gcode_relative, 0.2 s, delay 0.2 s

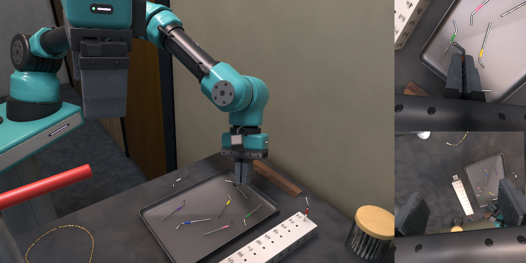R 753 -216 400, -9 -10 -99, -79 62 0, 94. L 844 75 81, 20 -41 -89, -98 -3 -20, 2. Camera 992 -433 530, -40 75 -53, 88 47 0

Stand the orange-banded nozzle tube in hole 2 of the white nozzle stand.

T1 G91 G1 X0.0 Y0.1 Z0.0
T2 G91 G1 X25.3 Y-3.3 Z3.3 A-13.0 B-1.9 C10.7 S0.3
